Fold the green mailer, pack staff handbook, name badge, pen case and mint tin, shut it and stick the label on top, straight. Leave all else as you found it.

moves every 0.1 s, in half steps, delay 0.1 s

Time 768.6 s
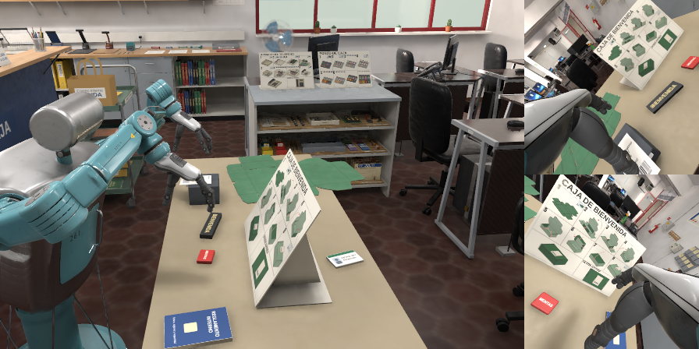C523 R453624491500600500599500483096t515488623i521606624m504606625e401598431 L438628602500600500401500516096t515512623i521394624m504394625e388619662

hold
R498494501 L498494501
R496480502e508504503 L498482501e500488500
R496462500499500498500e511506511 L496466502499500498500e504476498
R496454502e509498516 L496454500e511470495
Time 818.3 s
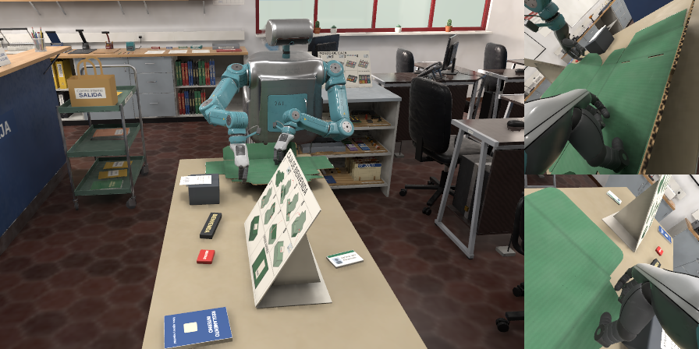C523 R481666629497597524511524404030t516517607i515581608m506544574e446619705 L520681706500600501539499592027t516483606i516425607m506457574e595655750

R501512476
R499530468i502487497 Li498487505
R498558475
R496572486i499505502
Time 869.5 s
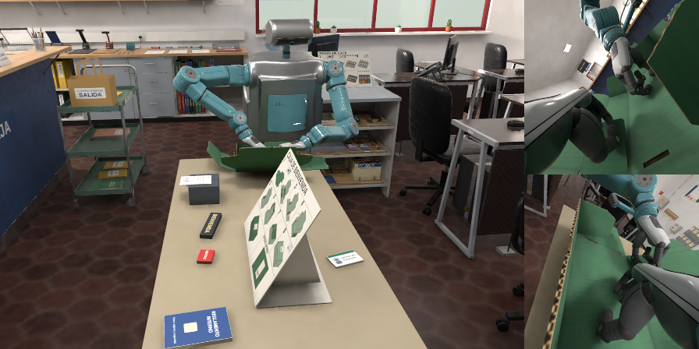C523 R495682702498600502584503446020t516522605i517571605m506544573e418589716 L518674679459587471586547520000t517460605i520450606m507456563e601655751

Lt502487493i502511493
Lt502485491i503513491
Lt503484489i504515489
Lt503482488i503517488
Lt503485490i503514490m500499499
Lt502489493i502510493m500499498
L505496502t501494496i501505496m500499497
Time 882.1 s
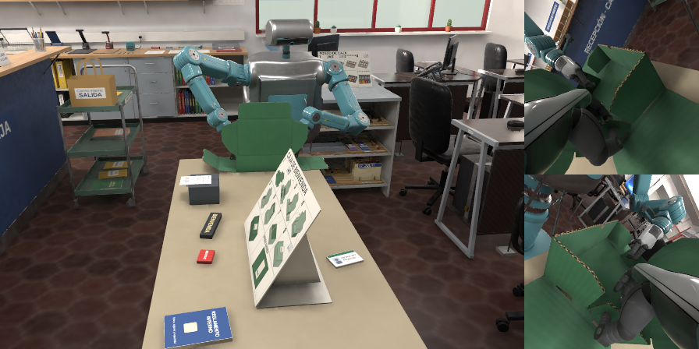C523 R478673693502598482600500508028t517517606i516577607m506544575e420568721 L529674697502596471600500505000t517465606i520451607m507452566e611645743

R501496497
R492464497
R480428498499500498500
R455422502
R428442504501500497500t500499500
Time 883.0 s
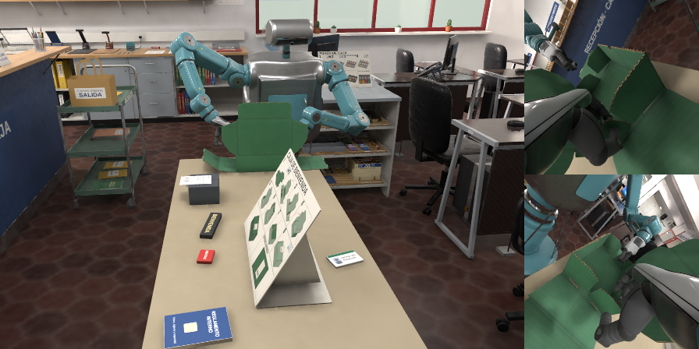C523 R459657694505598481600497508028t516517607i516577607m506544575e413556738 L529674697502596471600500505000t517465606i520451607m507452566e611645743

R396502505
R396510500500498500500
R396520496499500498500
R396526494499500498500
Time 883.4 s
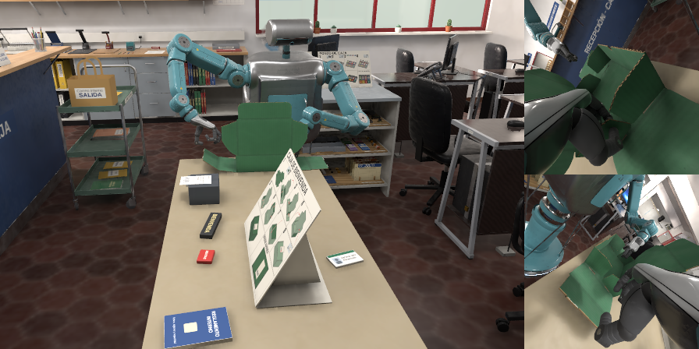C523 R438657696507598480599495509028t516517607i516577607m506544575e407558747 L529674697502596472600500505000t517465606i520451607m507452566e611645743

R397528491
R403526491500500500500
R437518494
R475510497500500500500
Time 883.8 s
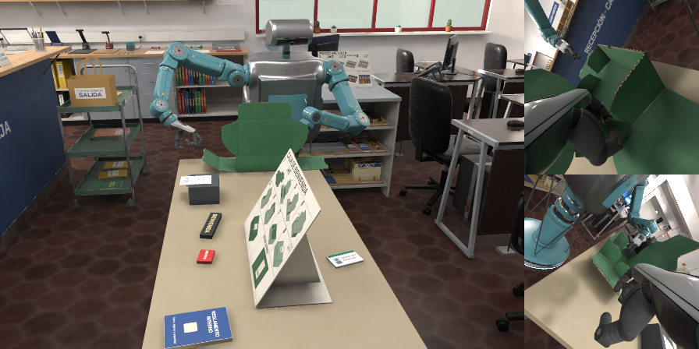C523 R417661695509598480599493509028t516517607i516577607m506544575e402568748 L529674697502596472600500505000t517465606i520451607m507452566e611645743

hold
hold
hold
Rt500500501i500501502
Rt502496507i500506509m500501508
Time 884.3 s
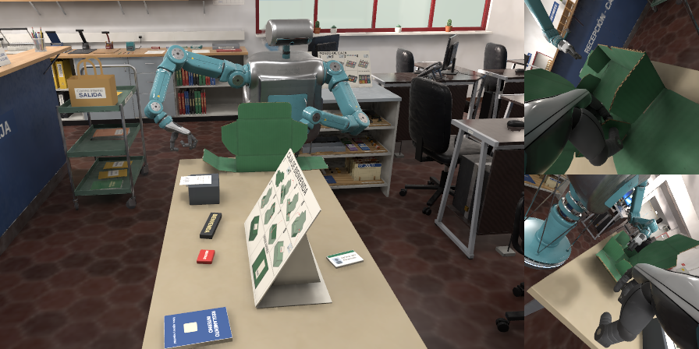C523 R414663695509597479599493509028t516517607i516577607m506544575e401570748 L529674697502596472600500505000t517465606i520451607m506452566e611645743

Rt504488514i501516516m498512532
Rt499478515i502521514m498533546
Rt496477510i505520507m498554539
Rt497483503m500549519
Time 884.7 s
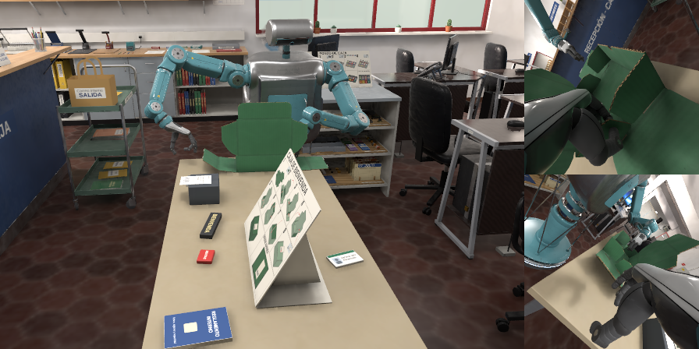C523 R414663695509597480599493509065t517500623i517598624m504563616e401570748 L529674697502596472600500505000t517465606i520451607m506452566e611645743

Rt500493500i503505500
Rt501497499m500514499
hold
R501504497t499501500i500496501m500499499
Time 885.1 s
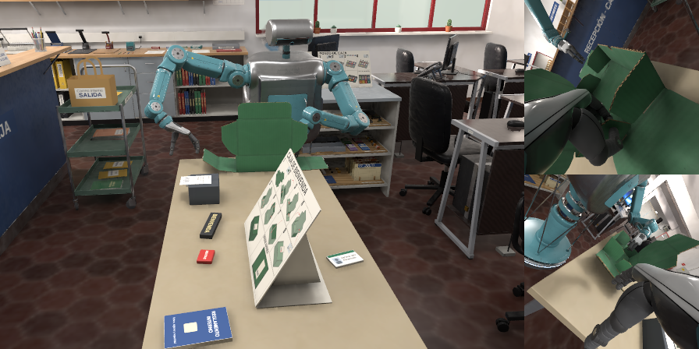C523 R414663695509597479599493509096t516489623i521605624m504605626e401570748 L529674697502596472600500505000t517465606i520451607m506452566e611645743

R499530498498498496500t499507501i500491501m500491500
R499564503495498493500t500510501m500487500
R515558505495498493500t500508501i500495500m500494500
R535526505t500506500i500495500m500495500
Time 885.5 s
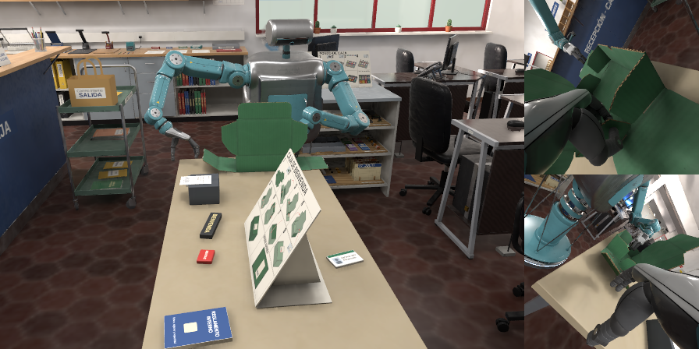C523 R414671695512597478599490510085t515496624i521597625m504595625e399576748 L529674697502596472600500505000t517465606i520451607m506452566e611645743

R548488501498500496500t500504500i500497500m500499500
R548466501500500494500t500514501i500491501m500494500
R548458501501498493500t500501500i500499500m500499500
R549456503503498492500t500499500
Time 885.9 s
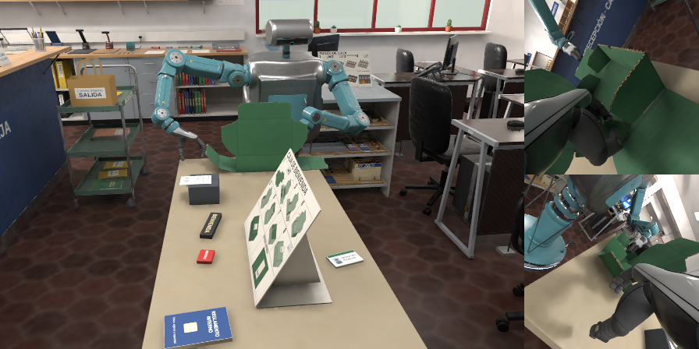C523 R423667696515596477599487511069t515506625i521590626m504591625e399574749 L529674697502596472600499505000t517465606i520451607m506452566e611645743

R549460503502498490500
R548466501501498491500m500502500
R548474501501498491500e508480499
R548478501501496491500
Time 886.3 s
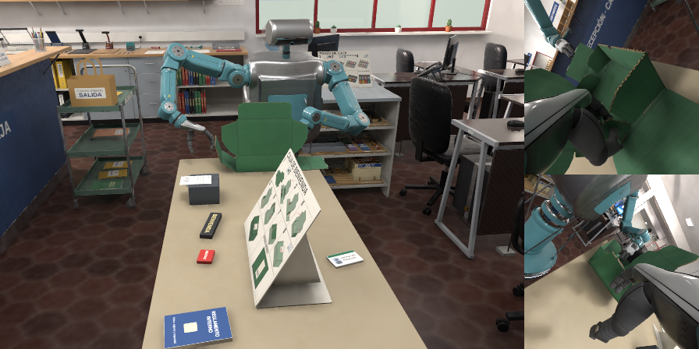C523 R434659697521595478597481512075t515502625i521592625m504592625e401568749 L529674697502596472600500505000t517465606i520451607m506452566e611645743

R548490501502496488500
R548502500501496487500
R548508501500498489500
R548504501500500494500
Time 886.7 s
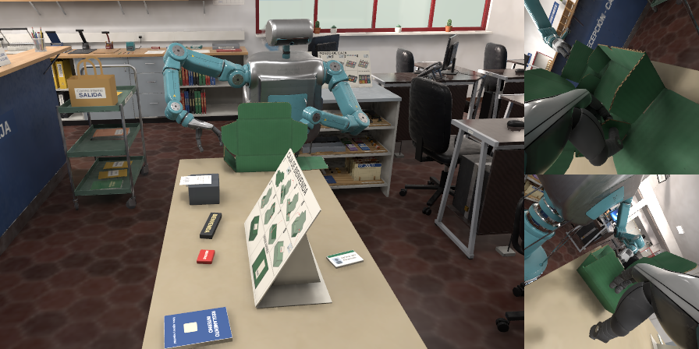C523 R444657697529593479595473515075t515502625i521592625m504592625e402568749 L529674697502596472600500505000t517465606i520451607m506452566e611645743

R549496503
R549492503501500502500
R551492502
R551494502
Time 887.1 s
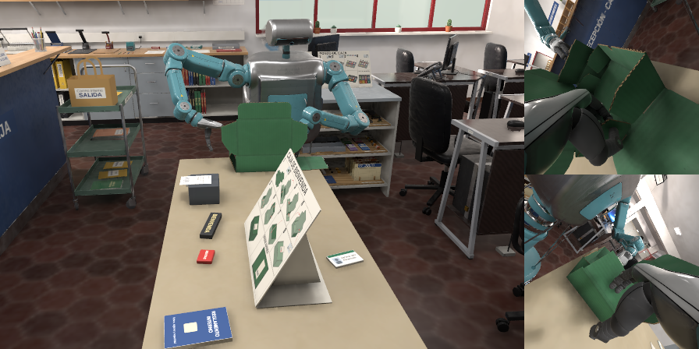C523 R455656698530593479595473514074t515502625i521591625m504592625e402568748 L529674697502596472600500505000t517465606i520451607m506452566e611645743

R536498502
R515500500i501503500
Ri501504500
Ri501505500
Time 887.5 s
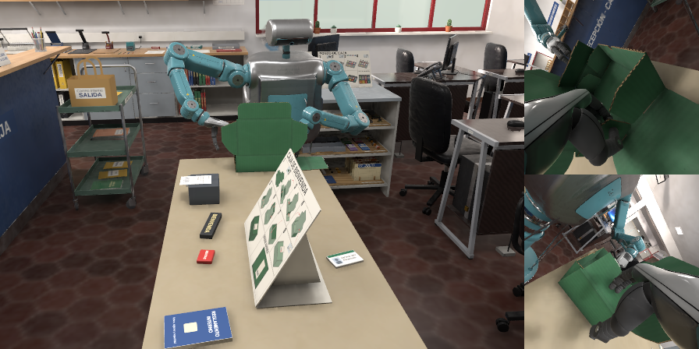C523 R461655699530593479595473514074t515502625i521589626m504593625e403567747 L529674697502596472600500505000t517465606i520451607m506452566e611645743

Ri500506499
R507502497496500502500t500503500i500498500m500495500
R524506494490500502500t500509500i500491500m500490500
R538512493482502503500t500511500i500489500m500488500
R544516492479502502500t500511500i500496500m500490500
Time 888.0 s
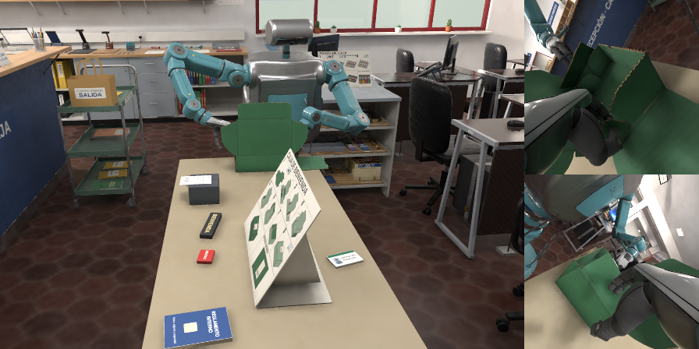C523 R464656698529592475595474516062t515507625i521583626m504586625e402568747 L529674697502596471600500505000t517465606i520451607m506452566e611645743

R543518493477502503500t500503500i500498500m500495500
R539528494476504506500t500503500m500497500
R533536495475506508500t500500499i500501500m500499500
R524540494474508511500t500508499i500496500m500497500
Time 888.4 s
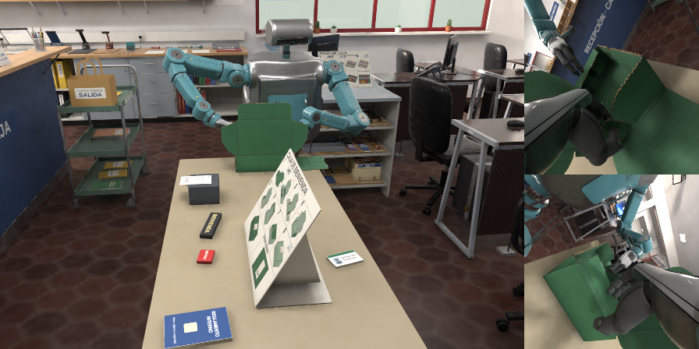C523 R472659697526587459596479518048t515514625i520575625m504578625e400573748 L529674697502596472600499505000t517465606i520451607m506452566e611645743

R514544492473508513500t500501500i501502501m500499500
R505546491472510516500i502502501
R496548491472514516500m500501500
R490538491472514516500
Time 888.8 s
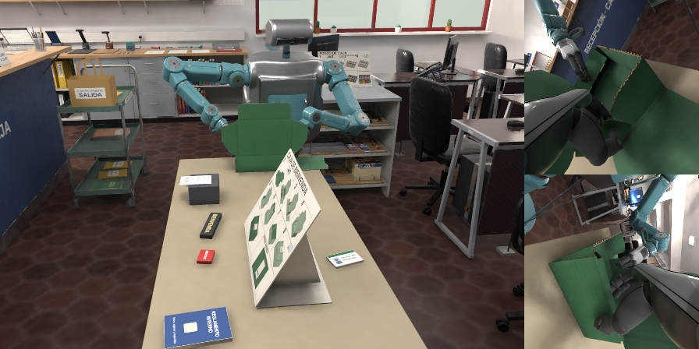C523 R475666695516580442598490514048t515515624i521580626m504577625e397583749 L529674697502596472600500505000t517465606i520451607m506452566e611645743

R485532489476512515500t500501500
R485526489488508512500t500504500i501496500m500499500
Rt500507499i501493500m500497499
R484518492499504507500
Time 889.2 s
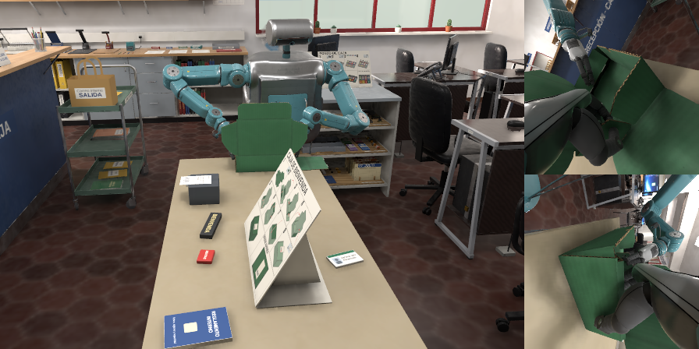C523 R475668694509572431599497510050t515516624i519586625m504578625e396592752 L529674697502596472600500505000t517465606i520451607m506452566e611645743

hold
hold
R481518491
R479518491
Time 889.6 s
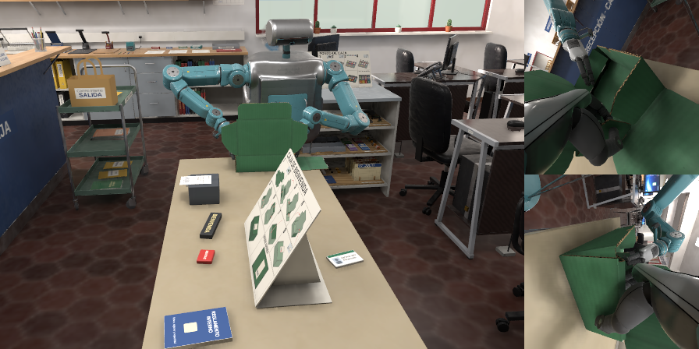C523 R475669694509571431599497510050t515517624i519586625m504578625e396593752 L529674697502596472600500505000t517465606i520451607m506452566e611645743

R478518490
R476520490
R476520489m501496500
R476522489
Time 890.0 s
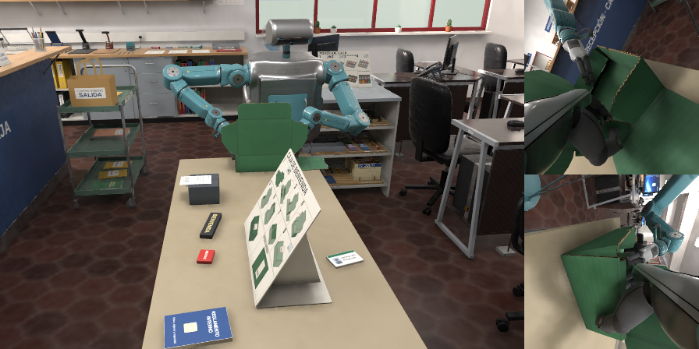C523 R475669694509571430599497510050t515518624i519587624m503579625e396592752 L529674697502596472600500505000t517465606i520451607m506452566e611645743

R474522489
R473524487
R473524487
R470524486
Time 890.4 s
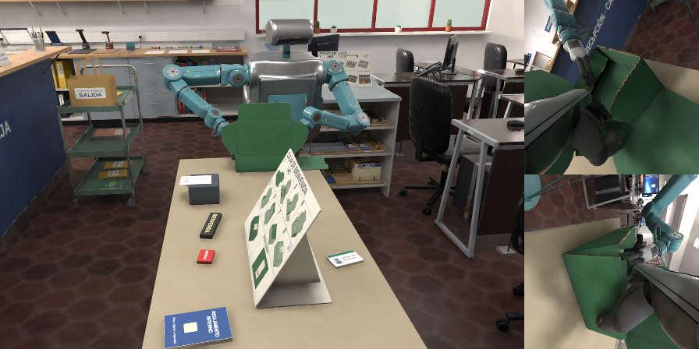C523 R475669694510571430599497511049t515519624i519587624m503580625e395593753 L529674697502596471600500505000t517465606i520451607m506452566e611645743

R470526486
R469526487501506508500
R469526487
R468528485
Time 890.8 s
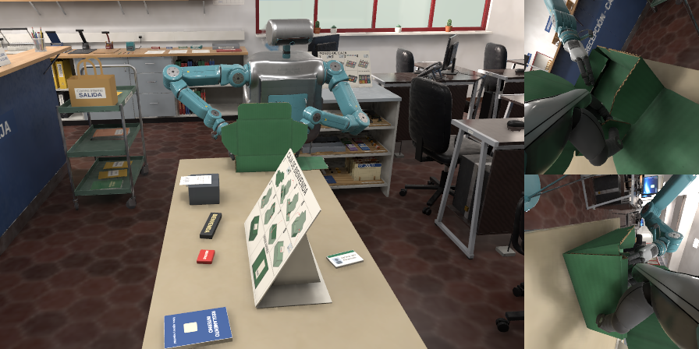C523 R474669694511571431599496511050t515520624i519588624m503581625e395593753 L529674697502596471600500505000t517465606i520451607m506452566e611645743

hold
hold
R467526488
hold
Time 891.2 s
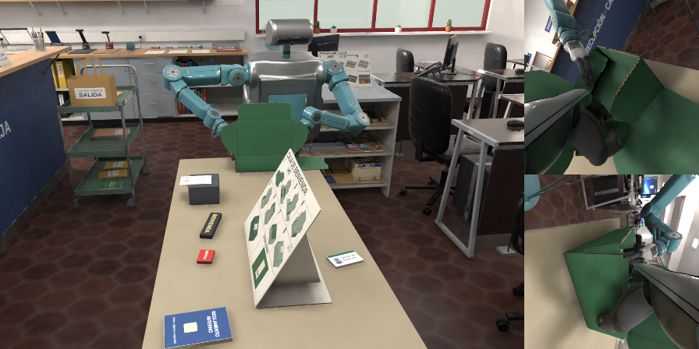C523 R474669694511571431599495511050t515520624i518589624m503581625e395593753 L529674697502596471600500505000t517465606i520451607m506452566e611645743

hold
hold
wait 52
R473518487505504507500t500501500i501494501m501497500
R474508489507500501500t501500500i500500501m500499500
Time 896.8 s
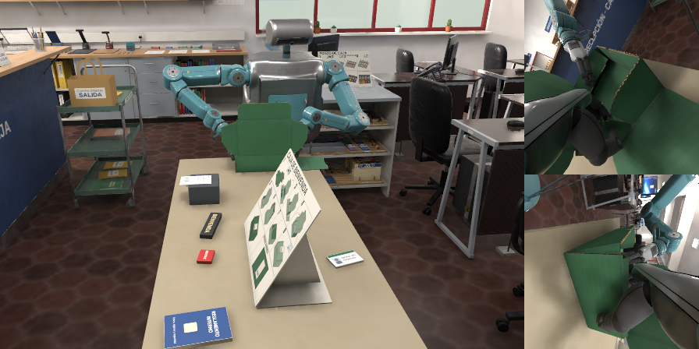C523 R474669694511571431599495511050t515521624i518589624m503582625e395593753 L529674697502596471600500505000t517465606i520451607m506452566e611645743

R479502491508498499500t500499500i500501500m500501500
R486492497508496499500t500498500i500501500m500501500
R494488500509494496500t500497500m500501500
R498484501510492494500t500496500i500501500m500502500
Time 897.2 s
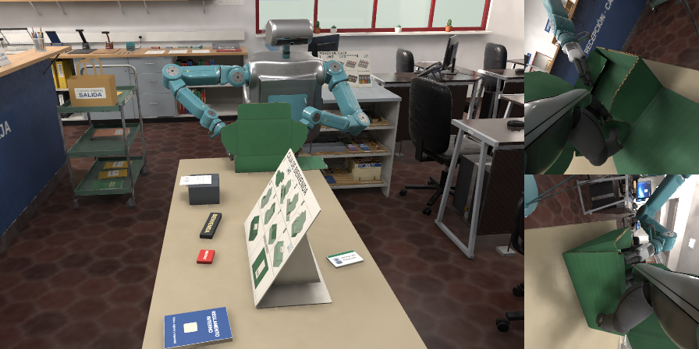C523 R472668693515574435599492514054t515520624i518593624m503584625e395591754 L529674697502596472600499505000t517465606i520451607m506452566e611645743

R503482501510492492500t500496500
R504480500510492492500i500502500m500501500
R506482500507492491500t500494501i501499501 L503516497
R506484500507492491500t500493501i502496501m501500500 L503512497
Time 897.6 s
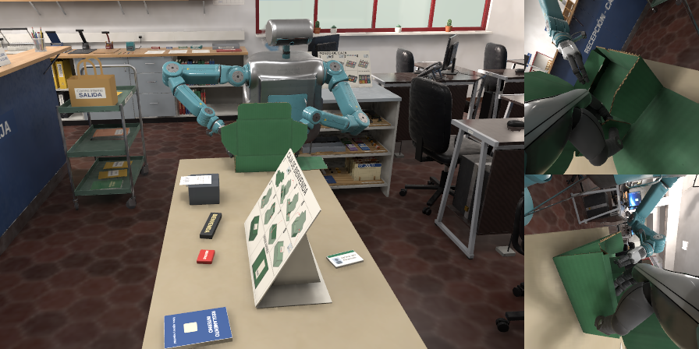C523 R473664693523577441597485519059t515516624i518594624m503586625e395589754 L529674697502596472600500505000t517465606i520451607m506452566e611645743

R504490500506494493500i502494501 L501508497
Ri502495500 L500504496
Ri501496500 L500500496
Rt500499500i501496500 L500496496
